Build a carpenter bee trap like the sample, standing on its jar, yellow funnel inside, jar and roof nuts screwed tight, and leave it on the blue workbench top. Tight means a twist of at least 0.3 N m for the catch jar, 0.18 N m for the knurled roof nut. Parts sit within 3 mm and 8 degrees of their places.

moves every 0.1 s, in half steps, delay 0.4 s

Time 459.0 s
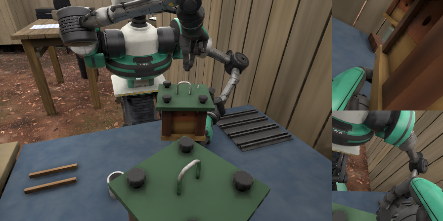C530 R522550410500600501524499597019t515529624i524563626m506563625r490544556l478542551e443522407 L519612396409530472471499596078t515502624i524409625m506409626r490457556l478458551e592579506

hold
R500498500
hold
hold
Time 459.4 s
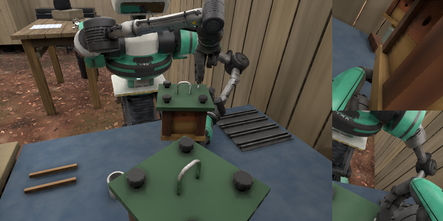C530 R530559409500600501512499599019t515529624i524563626m506563625r490544556l478542551e455527411 L519612396409530472471499596078t515502624i524409625m506409626r490457556l478458551e592579506

R500500500
R500504500
R499508502
R499510502
R500510500
R500508500
R500498500
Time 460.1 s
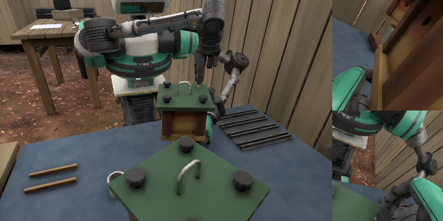C530 R530559409500600500512500599019t515529624i524563626m506563625r490544556l478542551e455527411 L519612396409530472471499596078t515502624i524409625m506409626r490457556l478458551e592579506

R500498500
hold
hold
hold
